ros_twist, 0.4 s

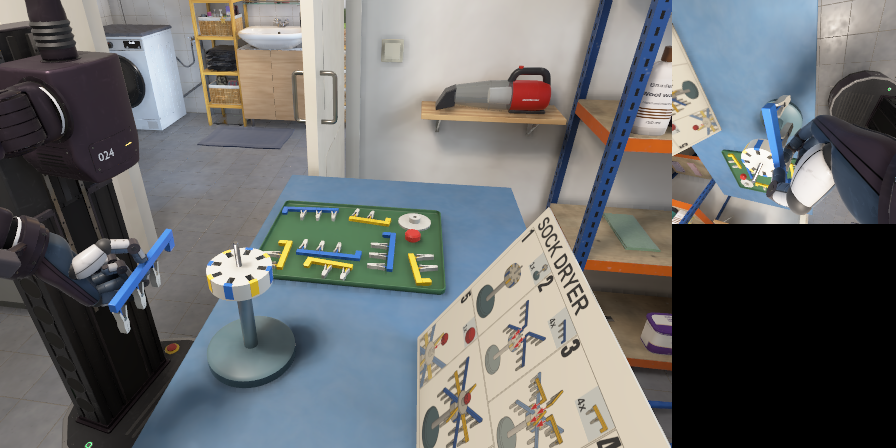R 470 -330 239, 60 80 -7, -10 -2 -100, 4, tips 16 26 91, 16 46 92, 6 38 55, -8 36 48, -19 35 44. Base. Camera 827 -669 556, -28 81 -52, 95 33 -1

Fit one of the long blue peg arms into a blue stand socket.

twist: {linear: {x: 0.024, y: 0.007, z: 0.002}, angular: {x: -0.05, y: -0.06, z: -0.02}}
gripper: {position: 0.000}
thumb: {thumb_x: 0.000, thumb_y: 0.000, thumb_z: 0.000}
index: {index_x: 0.000, index_y: 0.000, index_z: 0.000}
middle: {middle_x: 0.000, middle_y: 0.000, middle_z: 0.000}
ring: {ring_x: 0.000, ring_y: 0.000, ring_z: 0.000}
little: {little_x: 0.000, little_y: 0.000, little_z: 0.000}
cmd_vel: {linear: {x: 0.000, y: 0.000}, angular: {z: 0.000}}
